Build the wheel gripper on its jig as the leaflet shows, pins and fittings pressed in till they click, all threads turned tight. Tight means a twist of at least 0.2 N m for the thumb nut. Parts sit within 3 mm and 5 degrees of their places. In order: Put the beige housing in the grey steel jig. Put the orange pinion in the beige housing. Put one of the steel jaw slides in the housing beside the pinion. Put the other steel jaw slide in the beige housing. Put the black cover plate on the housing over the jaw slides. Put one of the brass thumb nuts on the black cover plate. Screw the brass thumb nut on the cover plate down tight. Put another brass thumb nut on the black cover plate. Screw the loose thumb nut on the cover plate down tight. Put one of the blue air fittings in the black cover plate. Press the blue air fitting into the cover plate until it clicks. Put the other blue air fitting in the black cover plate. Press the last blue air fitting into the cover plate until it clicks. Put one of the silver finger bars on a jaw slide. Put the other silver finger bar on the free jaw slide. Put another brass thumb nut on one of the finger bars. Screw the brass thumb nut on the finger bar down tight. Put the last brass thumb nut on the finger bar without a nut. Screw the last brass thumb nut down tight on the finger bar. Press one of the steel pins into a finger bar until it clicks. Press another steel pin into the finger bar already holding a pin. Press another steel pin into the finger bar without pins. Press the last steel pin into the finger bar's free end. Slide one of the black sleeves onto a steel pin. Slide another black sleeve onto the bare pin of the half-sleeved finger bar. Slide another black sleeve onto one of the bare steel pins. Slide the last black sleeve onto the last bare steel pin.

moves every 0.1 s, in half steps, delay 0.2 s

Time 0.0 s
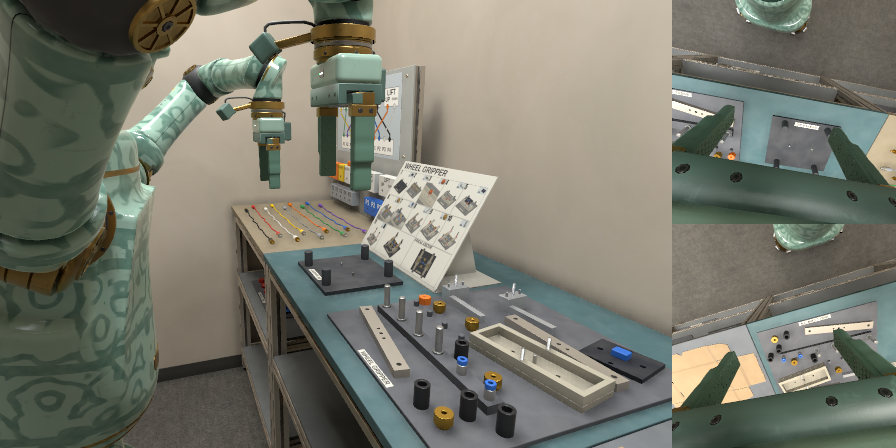C514 R501519376500600501471499596110e469481313 L464534471500600500469500595110e416480525

hold
B501501502
B504504506
R499500502 L499500502 B508507512
B511511518
B514514523
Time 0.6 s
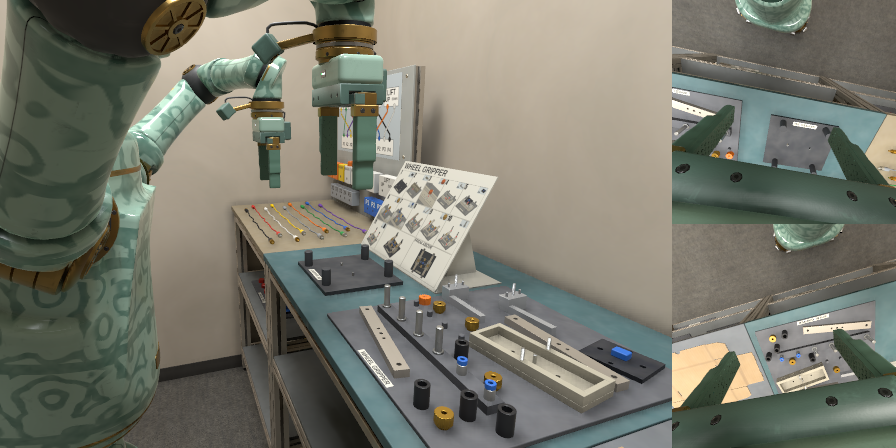C514 R502519380500600501469499595110e472481316 L464534475500600500467500594110e415480527

B517517528
B520520532
B523522536
R499498502 B524524539
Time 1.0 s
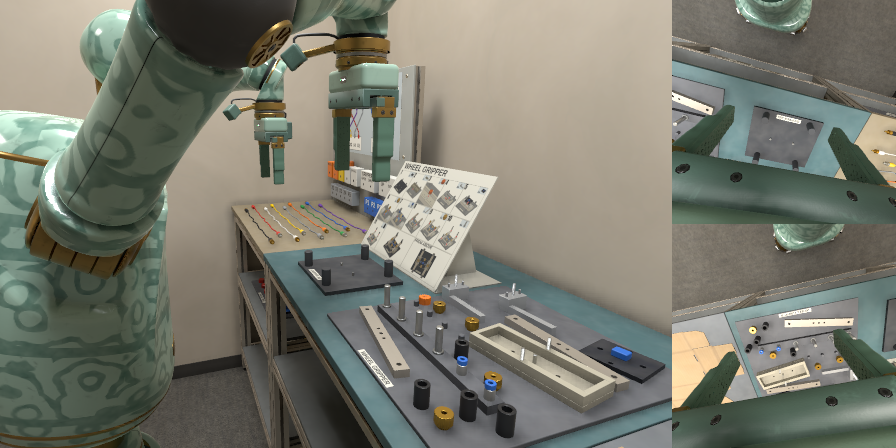C514 R508519398500600501461499592110e483481333 L462534490500600500459500591110e409480539

B524525540
B525525540
B525525540
B524524539
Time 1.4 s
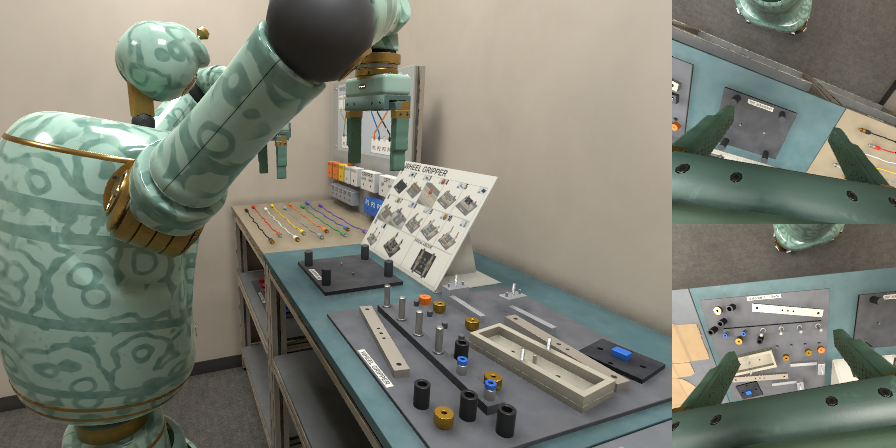C514 R515519427499600501450499587110e498481358 L458534513500600500449500586110e400481554

B523523537
B521521534
B519519530
B516516526
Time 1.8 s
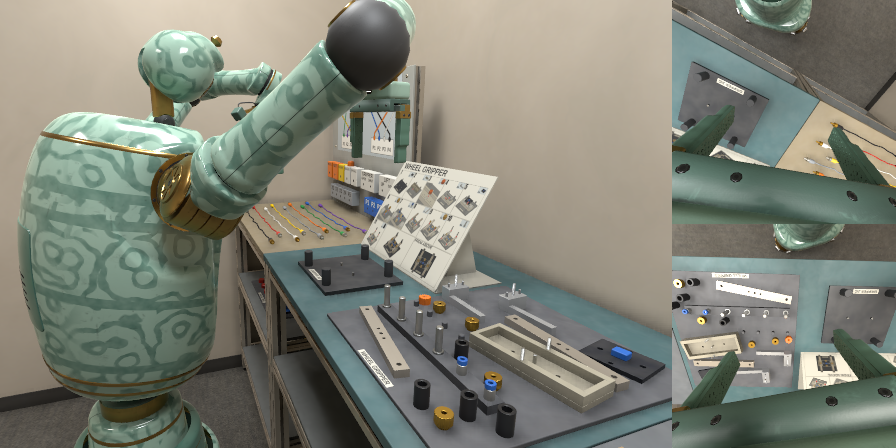C514 R518519454499600501441499581110e508481384 L452534533500600500440500580110e389481568

B513512521
B509508514
B505505508
hold
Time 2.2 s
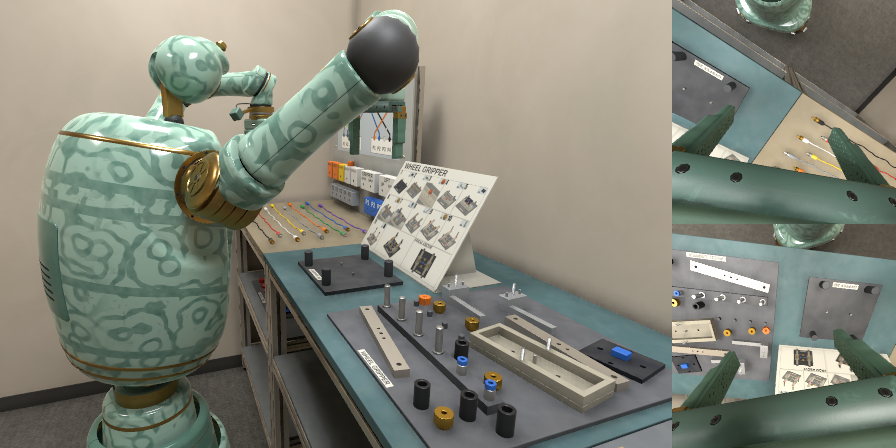C514 R518519470499600500436499577110e513481399 L448534544500600500435500576110e383481575

hold
hold
hold
hold
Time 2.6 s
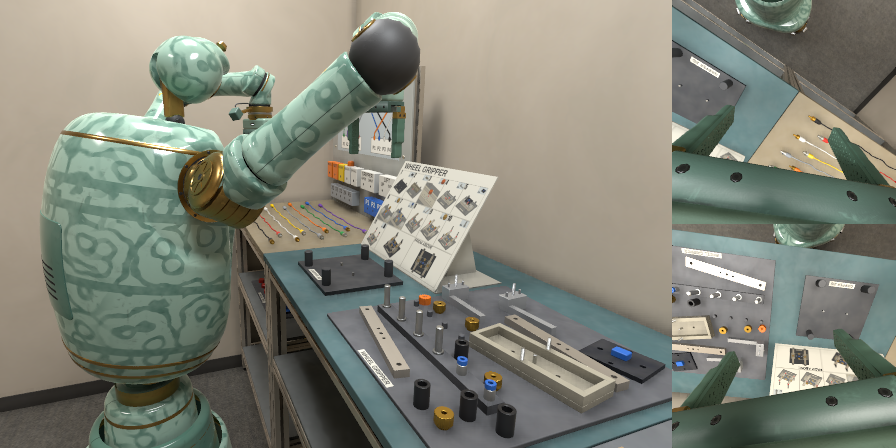C514 R518519471499600501436499577110e514481400 L447534545500600500434500575110e382481575

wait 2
E494500
E474500
E445500
E421500
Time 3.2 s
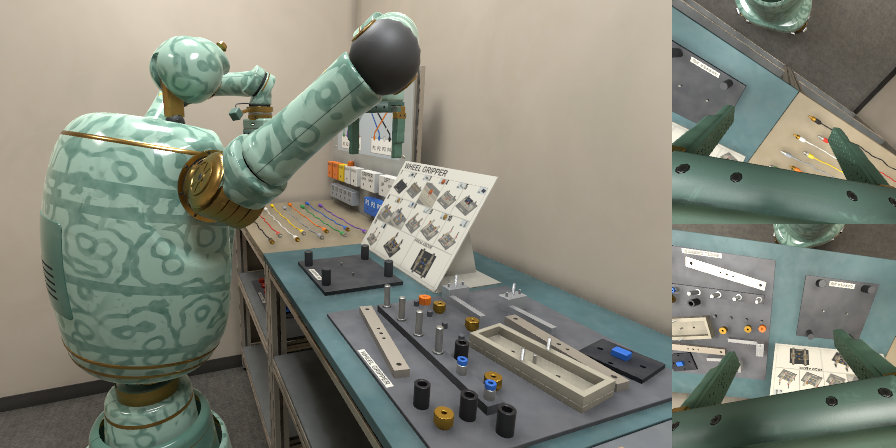C514 R518519471499600501436499577110e514481400 L447534545500600500434500575110e382481575

E415500
E433500
hold
hold
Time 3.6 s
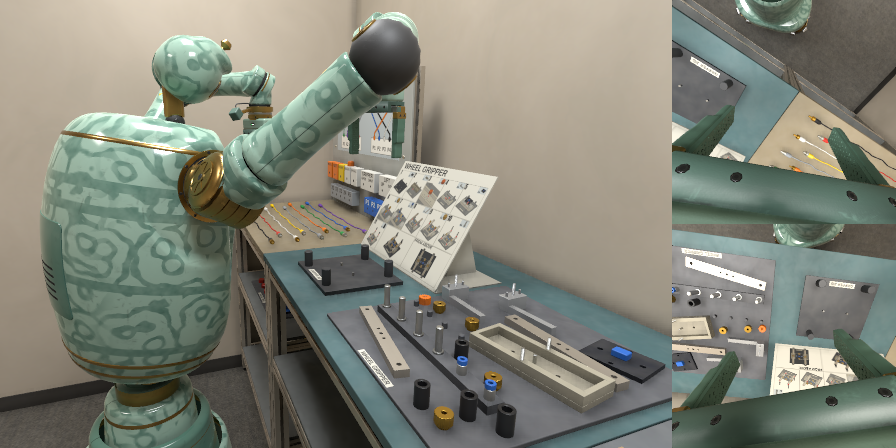C514 R518519471499600501436499577110e514481400 L447534545500600500434500575110e382481575

hold
hold
hold
hold
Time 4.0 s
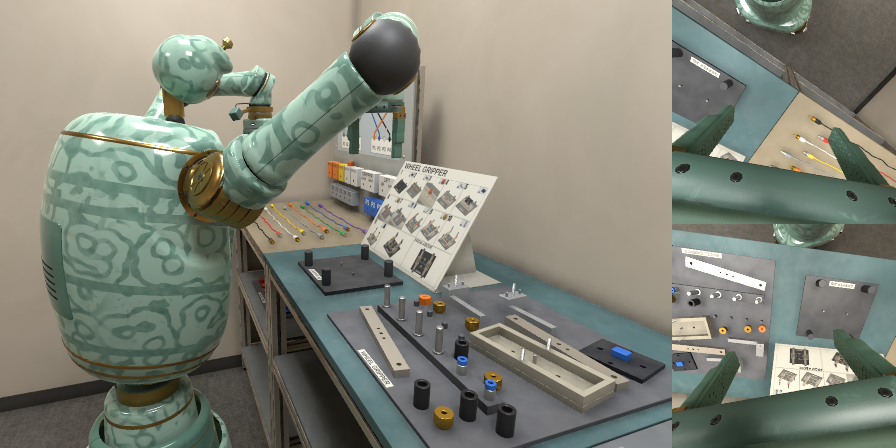C514 R518519471499600501436499577110e514481400 L447534545500600500434500575110e382481575

hold
R505500491500506500500 L486500512
R515506480500514500500e507518483 L472500529
R526520466500524500500e519540473 L466498535
R532530460500528500500e523552467 L478498522
R522524471500520500500
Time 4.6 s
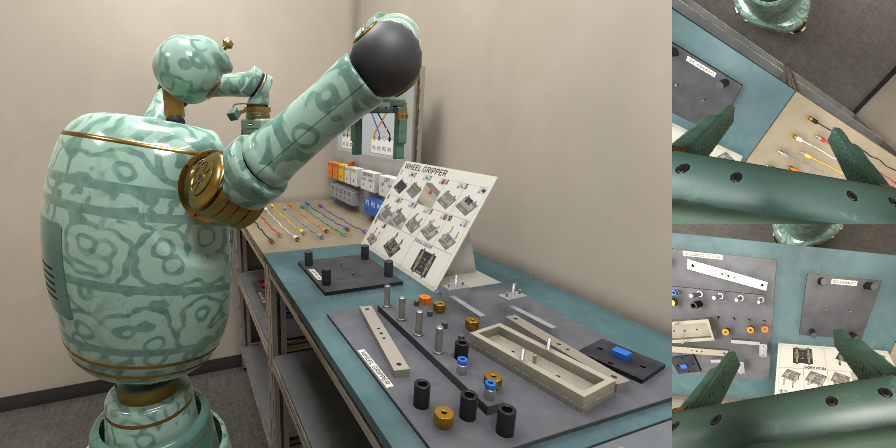C514 R520520468499600501441499581110e515486397 L443534549500600500434500575110e376483577

R508508488
hold
R497498501 L497500501501498498500
hold
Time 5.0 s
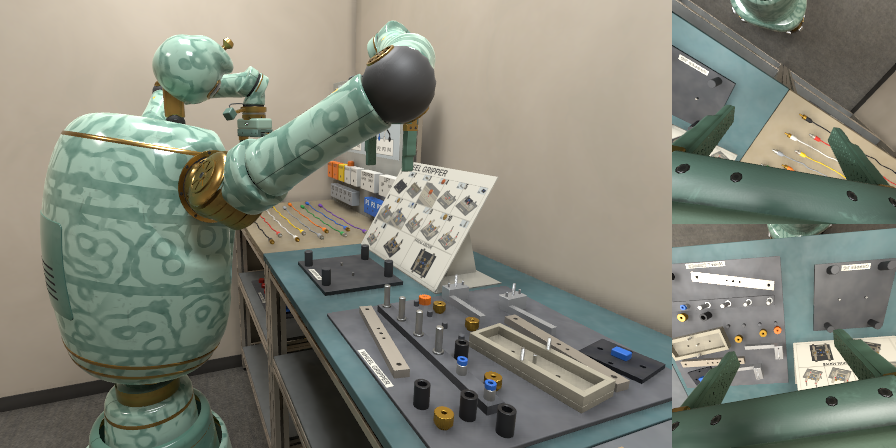C514 R524524463499600501451499587110e517490394 L442534550500600500434500575110e375483577

L501498498500500500500
hold
hold
L498500499
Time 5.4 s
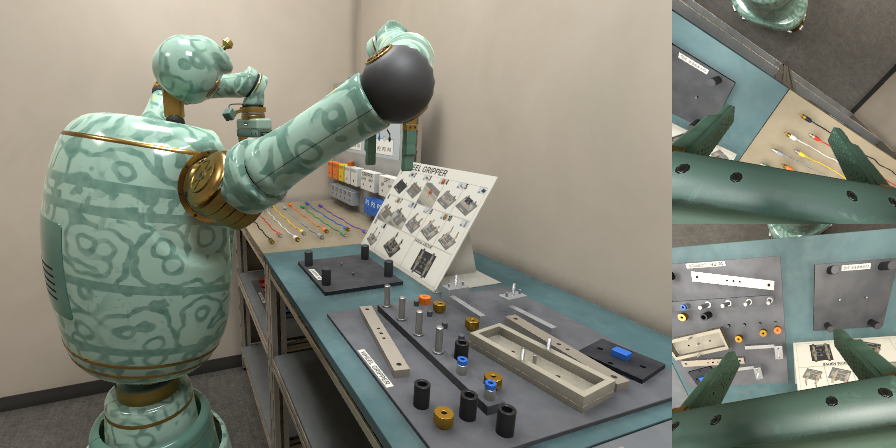C514 R524524463499600501451499587110e517490394 L442534551500600500434500575110e375483577

hold
R498498499 L496500499
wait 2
L500498500
hold
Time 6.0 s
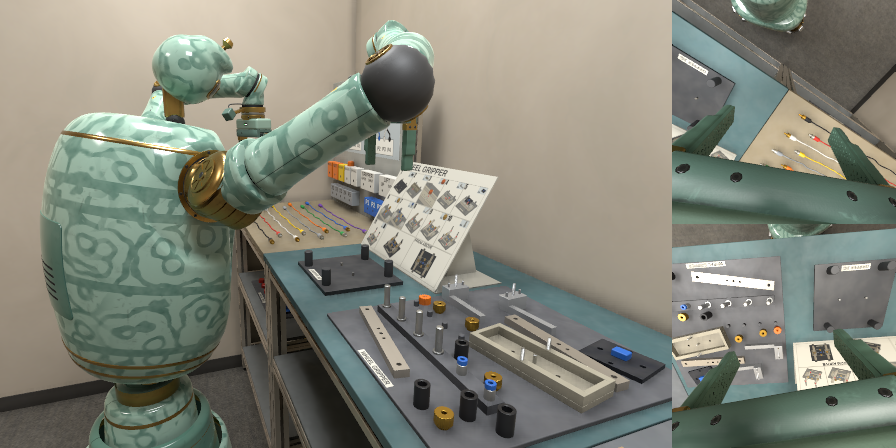C514 R524524463499600501451499587110e517490394 L441534550500600500434500575110e375483578

R504500495500504500500 L491498508503500499500
R510502488500510500500 L479500521504500495500
R518512476500518500500 L463498538507500492500
R531528464500526500500e509540471 L448498557510500488500
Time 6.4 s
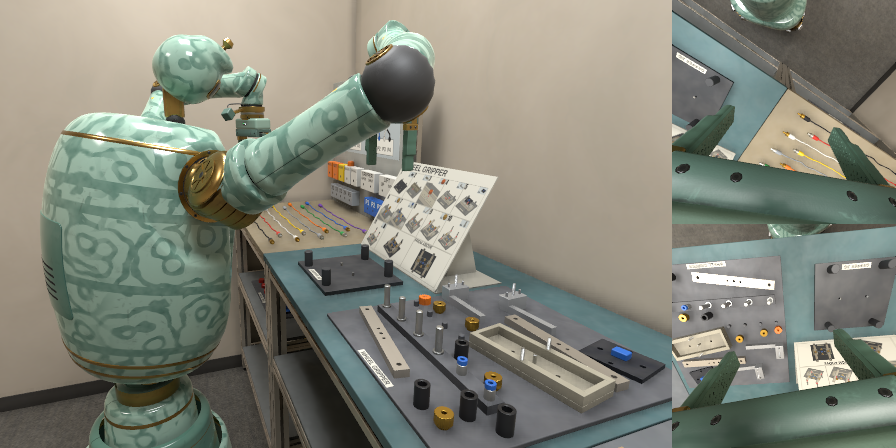C514 R525525462499600501454499589110e517491393 L439534553502600501434500575110e372485578

R540540454500534500495e509552465 L439498565512500487500e417556517
R543544451500536500500 L439498567512500487500e417570516
R543544451498536499496 L445500560510500488500
R543546451498536499500 L458500545509500492500
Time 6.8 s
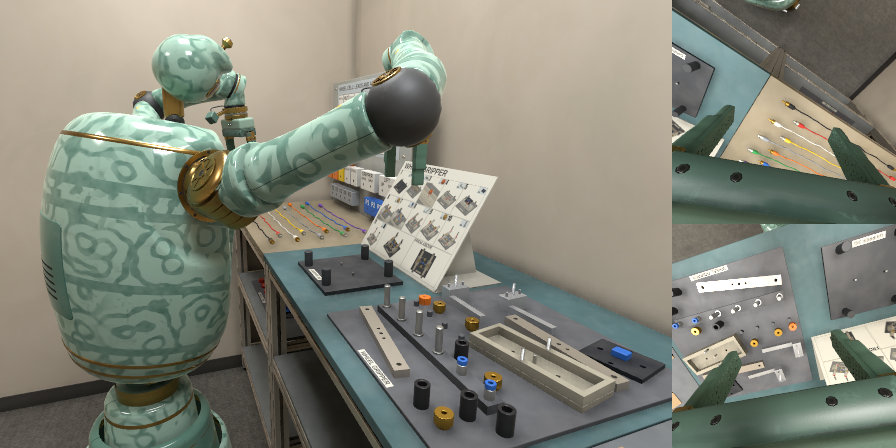C514 R533532453499600501476499597105e518500386 L428534565512599509434501575110e354496581

R543546451500538500497 L473498527
R544546449501538498500 L488498511
R543546451499536497496 L497498501502500501500
R543546451498536499500 L500500500
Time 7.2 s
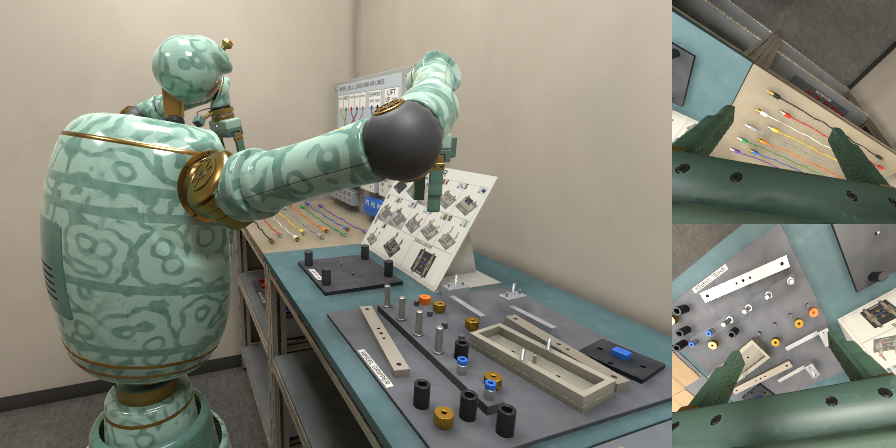C514 R542543442499600501504499600098e517510378 L421534572515598512434501575110e347503581

R543546451500536500496
R543546451500536500500
R545546451498538499500
R544546453498538499500
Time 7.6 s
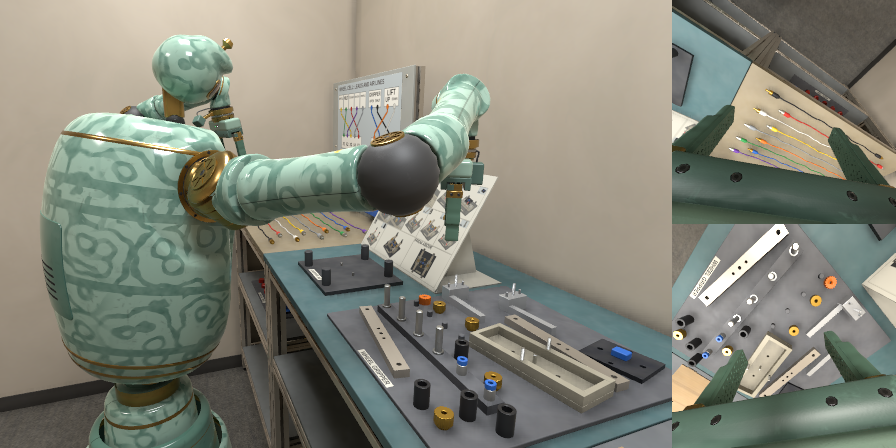C514 R552553431499600501530500595090e515518373 L421534572515598513434500575110e347503581

R542544453501536498500
R543544451501536498500
R543546451500536500497
R543546451500536500500
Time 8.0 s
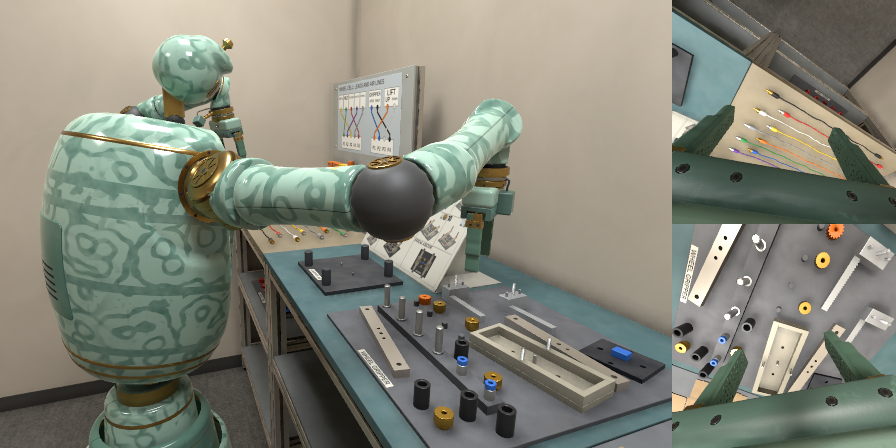C514 R561563421499600500556500583090e513524370 L421534572515598513434500575110e347503581

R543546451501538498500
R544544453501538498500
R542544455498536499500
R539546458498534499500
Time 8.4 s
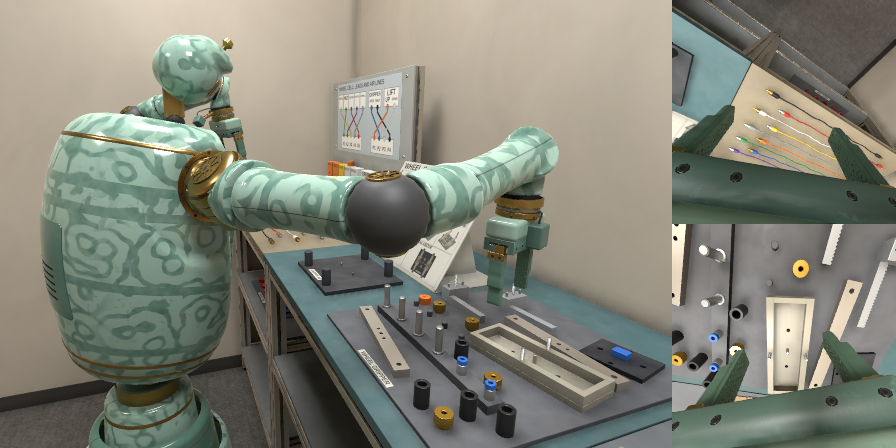C514 R570573410499600501576500564087e512527368 L421534572515598513434500575110e347503581

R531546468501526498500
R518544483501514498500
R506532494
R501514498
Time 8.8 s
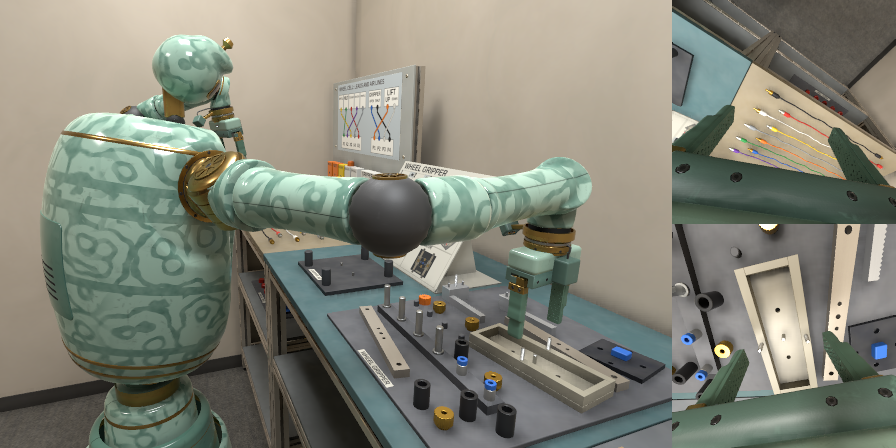C514 R577583403499600500587501549087e513527369 L421534572515598513434500575110e347503581

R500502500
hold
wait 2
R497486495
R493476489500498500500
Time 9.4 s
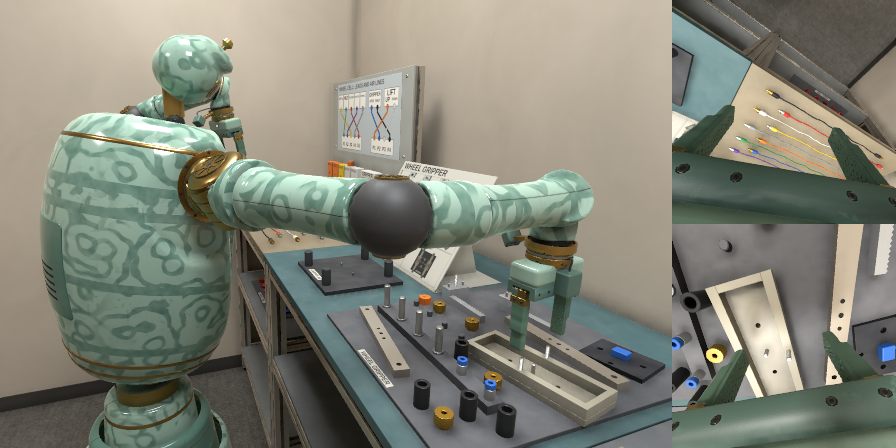C514 R577585403499600500587501549087e513527369 L421534572515598513434500575110e347503581

R484482472500496500500
R475496459500494500500
R481512467
R490522484
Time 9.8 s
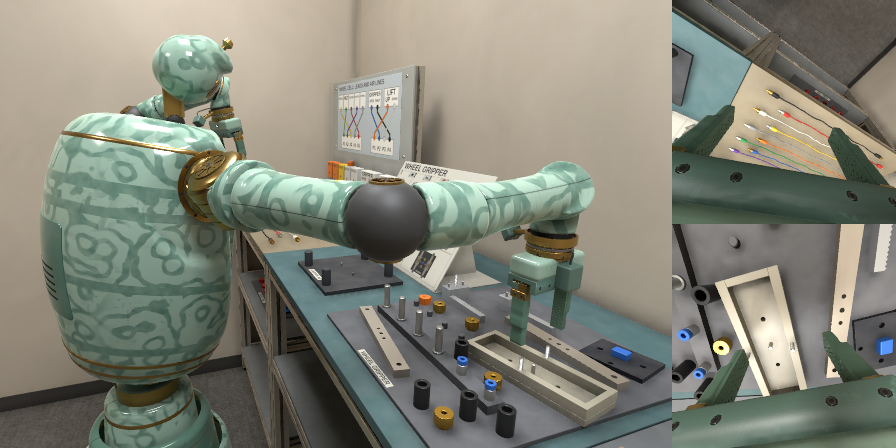C514 R575582398500600500586500550087e509531365 L421534572515598513434500575110e347503581

R497518495
hold
hold
hold
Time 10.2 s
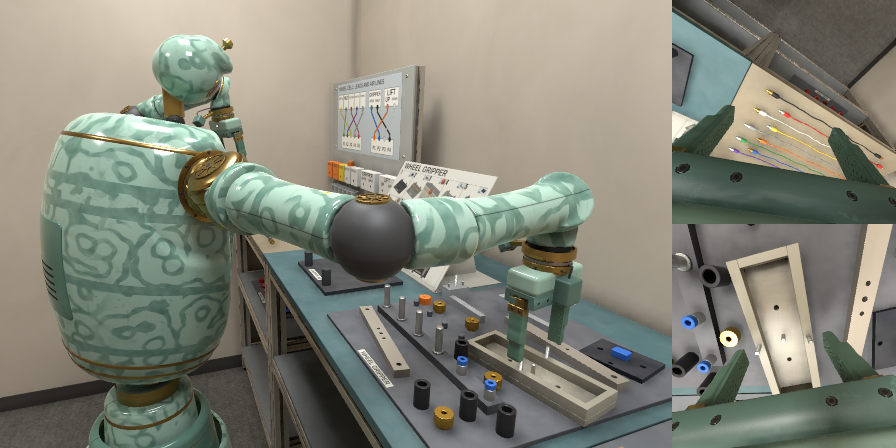C514 R573586395500600500586501551087e508532364 L421534572515598513434500575110e347503581

R500512500
R500526500
R498532499
R498532499
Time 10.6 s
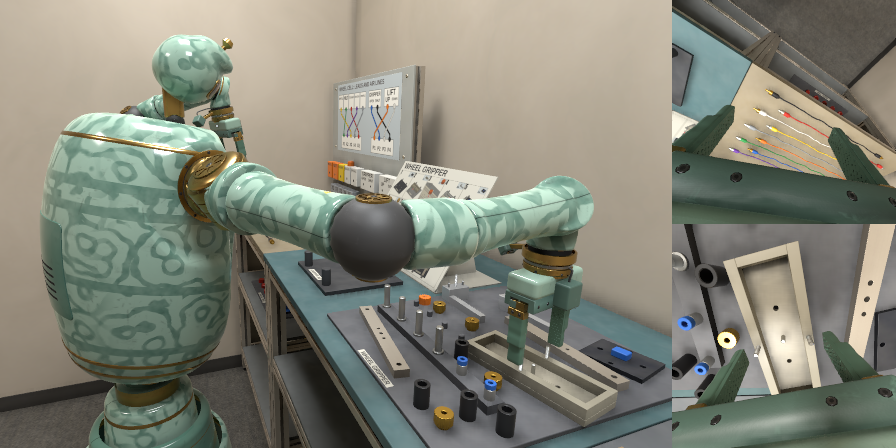C514 R573588395500600500586501551087e508532364 L421534572515598513434500575110e347503581

R498530499
R500526500
R500514500
hold
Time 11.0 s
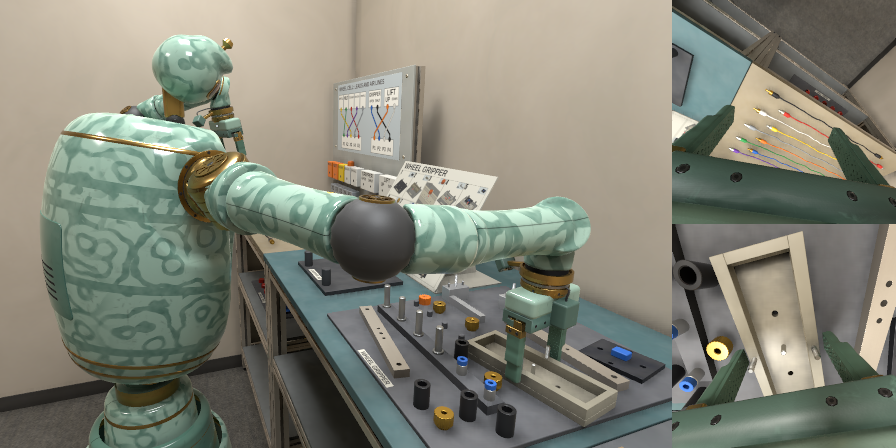C514 R573595395499600500586501551087e508532364 L421534572515598513434500575110e347503581

hold
R498498499500500500460
R500500500500500500460
R500500500500500500460
R500500500500500500490
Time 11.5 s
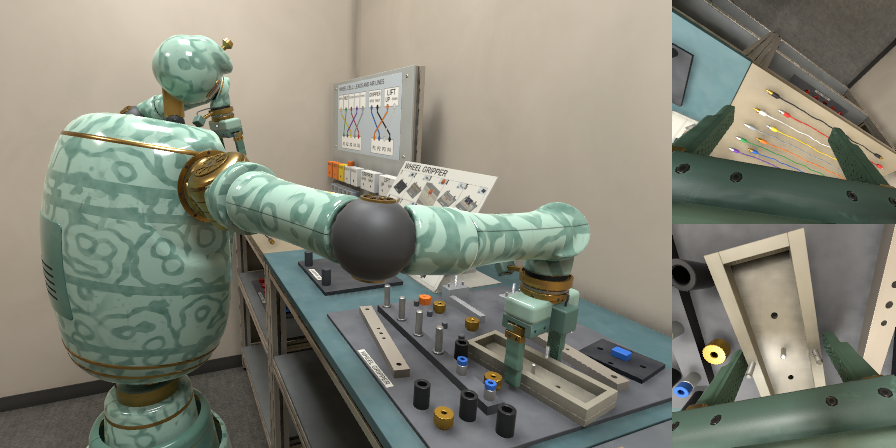C514 R573595395499600500586501551075e508532364 L421534572515598513434500575110e347503581

R500500500500500500490
R500500500500500500490
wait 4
R500478500
R498454506
R486438523
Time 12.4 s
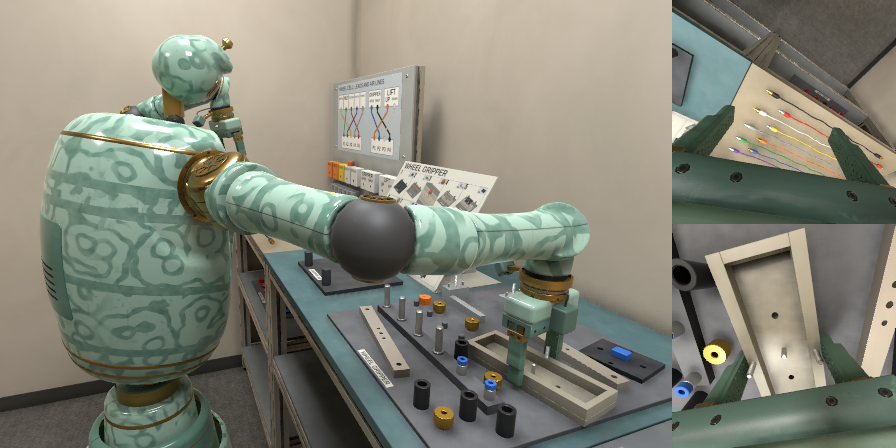C514 R572595395499600500586501551076e508532364 L421534572515598513434500575110e347503581

R473436546501502498500
R458452571501504498500
R449472589500504500500
R444482596499504502500
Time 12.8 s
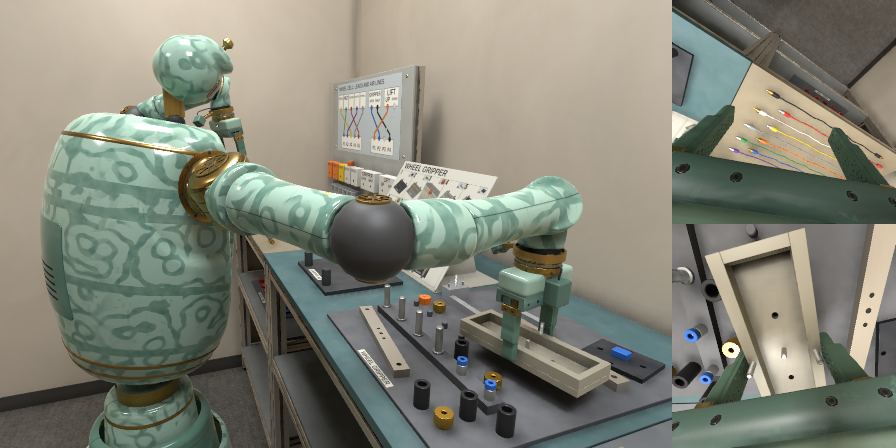C514 R569584402500600500586500550076e508532364 L421534572515598513434500575110e347502581

R444484596500504500500
R444484596502504501500
R442484595502504501500
R442484595
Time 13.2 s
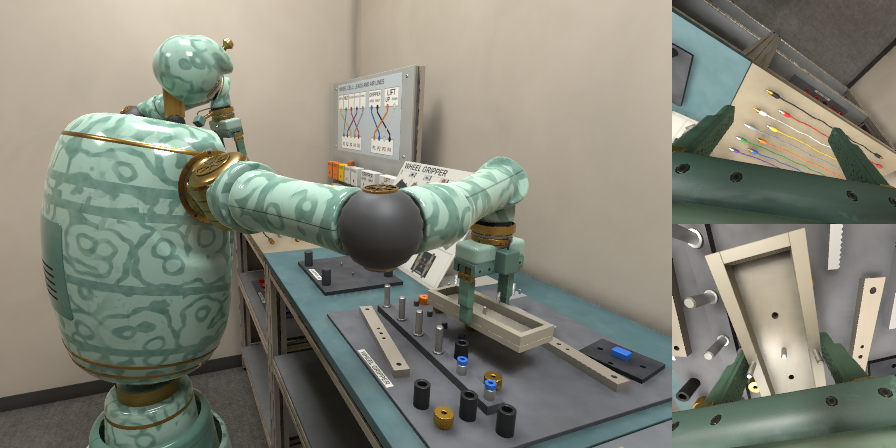C514 R556581424500600499588500547076e512528368 L421534572515598513434500575110e347502581

R444484597500502500500
R442484597500504500500
R442484595502504501500e539466563
R442484595502504501500e536466566
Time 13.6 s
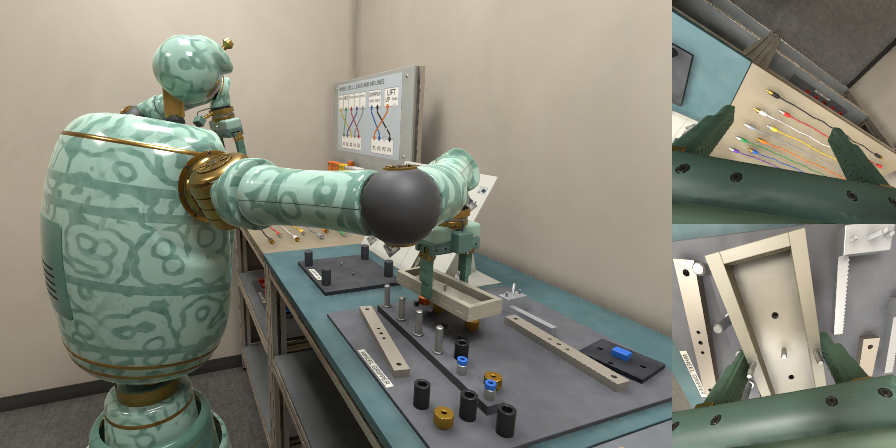C514 R546579442500600499590501544076e520522378 L422534572515598513434500575110e347502581

R444482596e534466576
R442484595500504500500e530472583
R444484596e528474589
R444484596503504499500e523478593 L498498499
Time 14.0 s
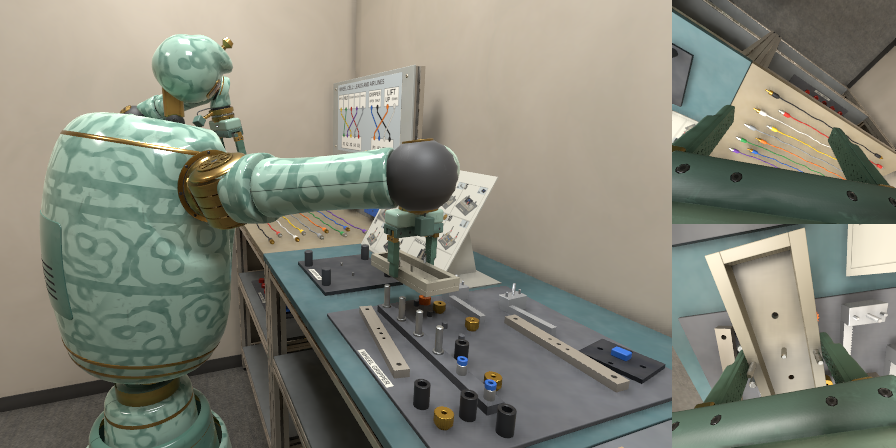C514 R535577463500600499591501542076e527516394 L421534572515598513434500575110e347502581

R444482596502504501500
R442484595502504501500
R442484597
R444486597503504499500
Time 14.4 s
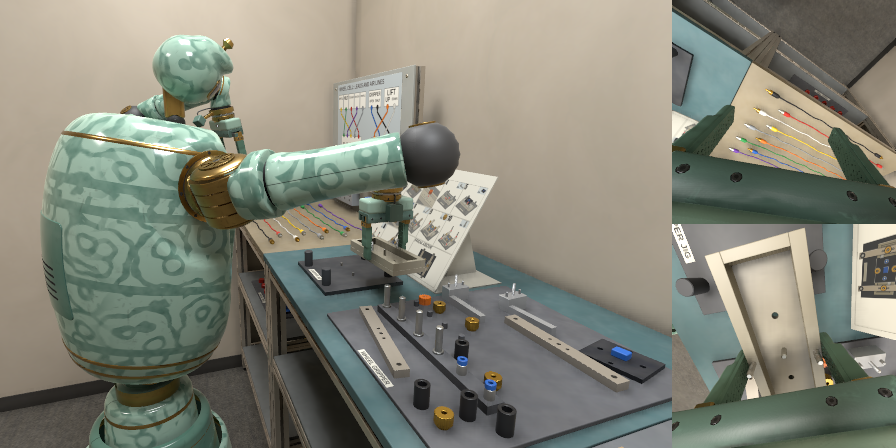C514 R523575483499600499592501538076e531512415 L422534572515598513434500575110e347502581

R445490594
R450508583500504500500
R460526567
R475546546503502499500
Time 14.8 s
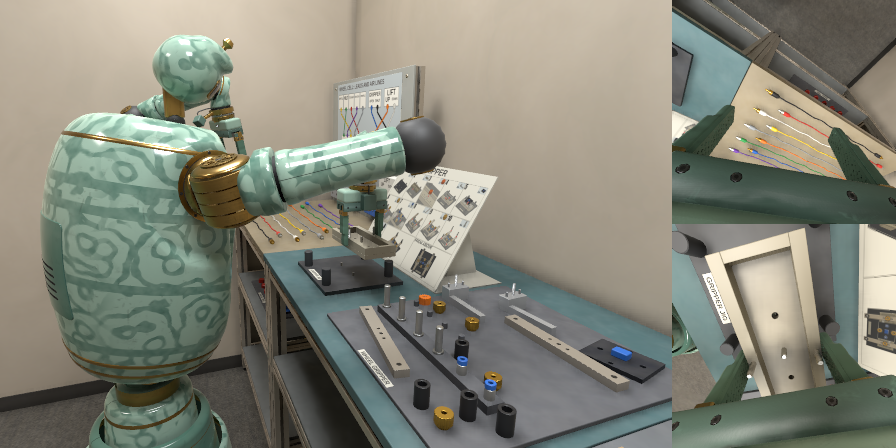C514 R511574504500600500593500536076e530511437 L421534572515598513434500575110e347502581

R486556525
R493554508502500501500
R497542503
R499522502
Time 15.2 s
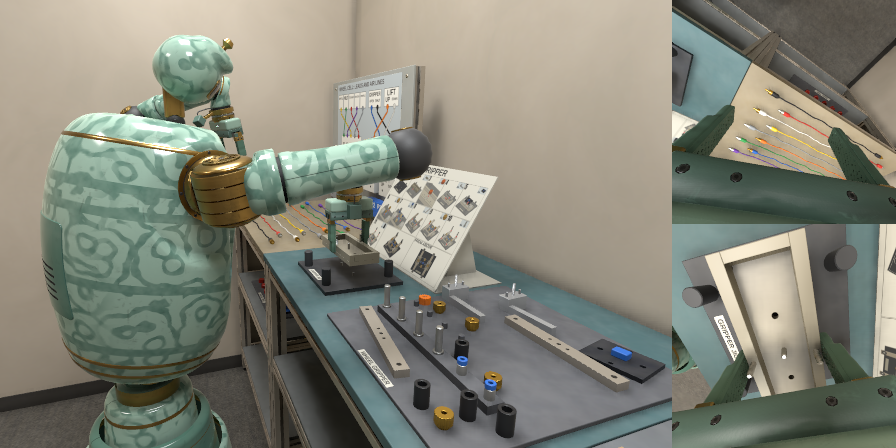C514 R506586512500600500594500534076e529518445 L422534572515598513434500575110e347502581

hold
hold
R499494497
hold
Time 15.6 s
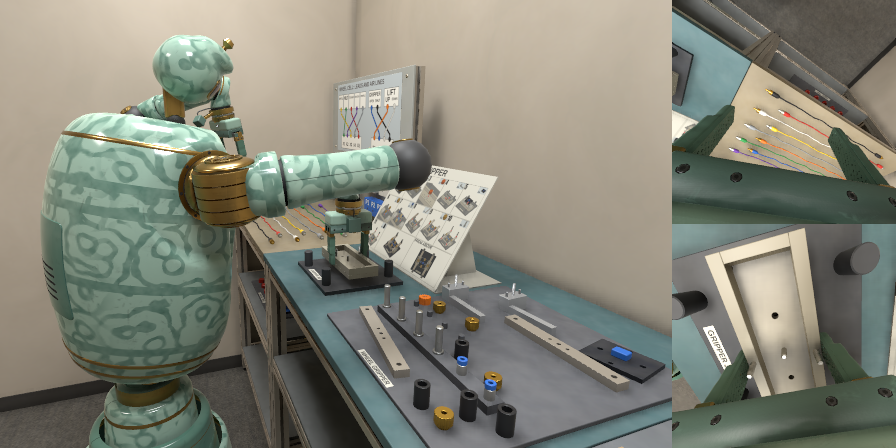C514 R506590513500600500594500534076e529521446 L421534572515598513434500575110e347502581

R498498499
R496502499
R497506497
R499506497
R498506499502500501500
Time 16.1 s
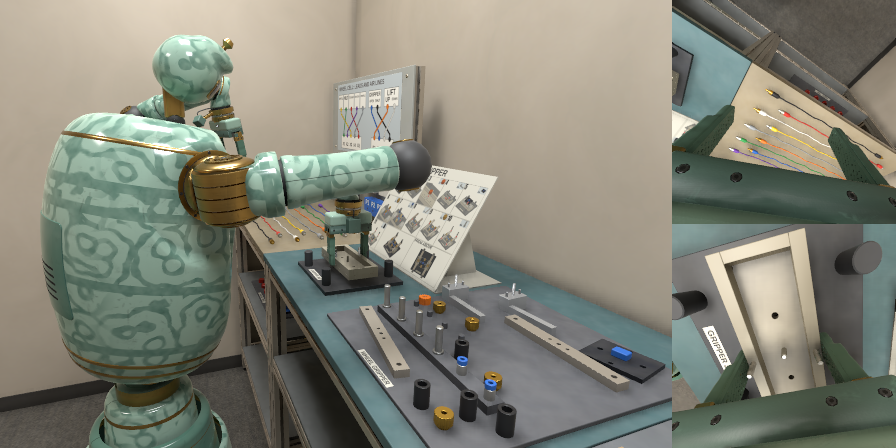C514 R506592512500600500594500534076e529521446 L421534572515598513434500575110e347503581

R498506499
R499506497
R499504497
R498500499
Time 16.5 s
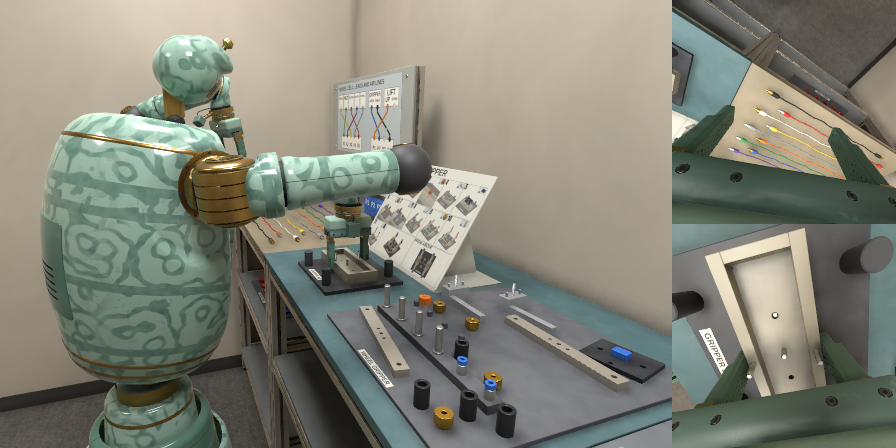C514 R506594512499600501594500534076e530523445 L421534572515598513434500575110e347503581

hold
R500496500
hold
hold
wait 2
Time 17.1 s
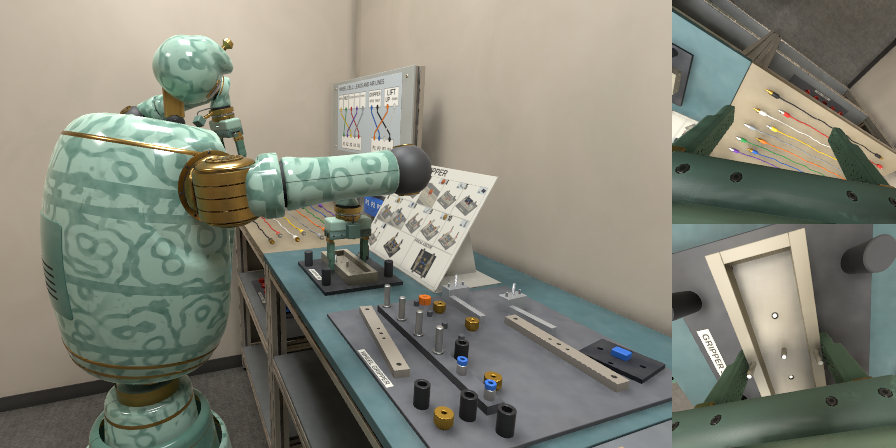C514 R506594512499600501594500534076e530523445 L421534572515598513434500575110e347503581

hold
R498498499500500500510
hold
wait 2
R501492498
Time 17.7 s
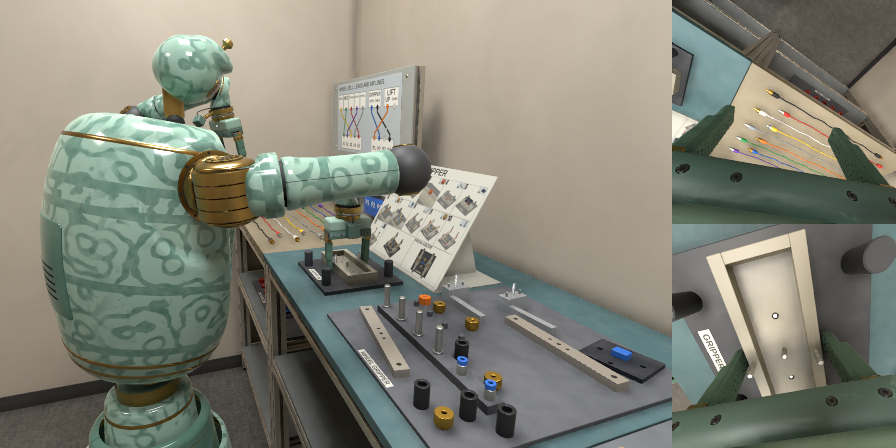C514 R506594512499600501594500534086e530523446 L421534572515598513434500575110e347502581

R501474498
R501452496
R505432491
R512428483500504500500
R521446473500516500500
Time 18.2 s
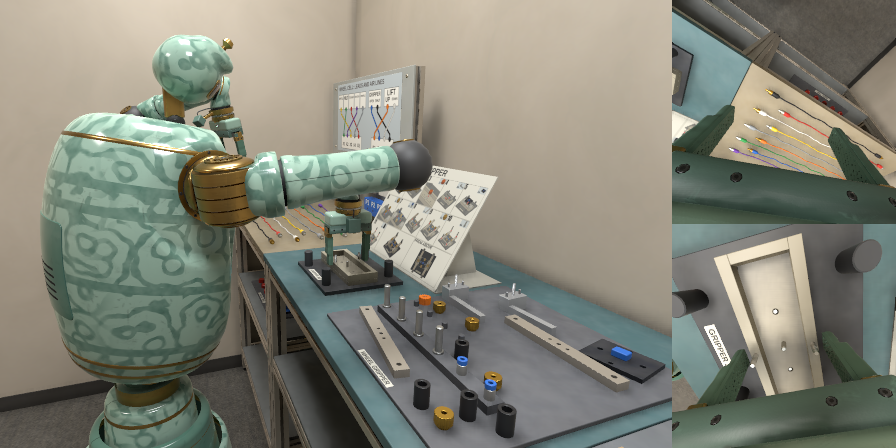C514 R506587512499600501594500534086e530518443 L421534572515598513434500575110e347503581

R531468464498526499487
R537486455498532499500
R542498448500534500487
R545506445500536500500
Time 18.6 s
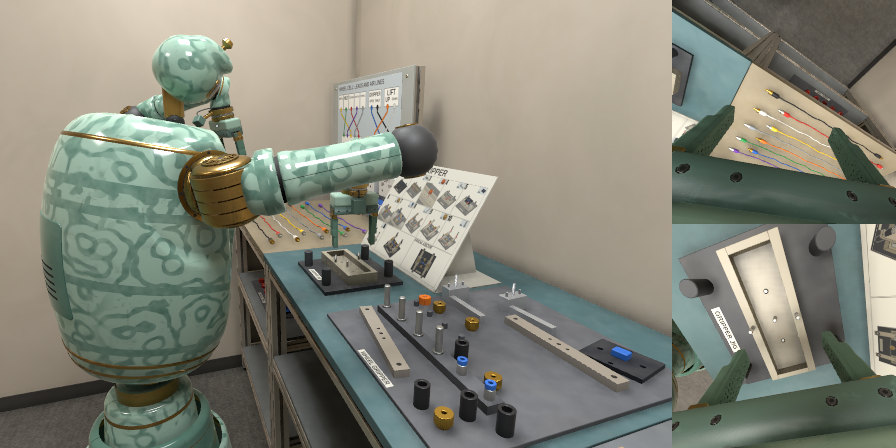C514 R512577506500600501598500521073e531514434 L421534572515598513434500575110e347503581

R547510444500536500487
R548512442498536499500
R548510442498536499489
R547510444500536500500
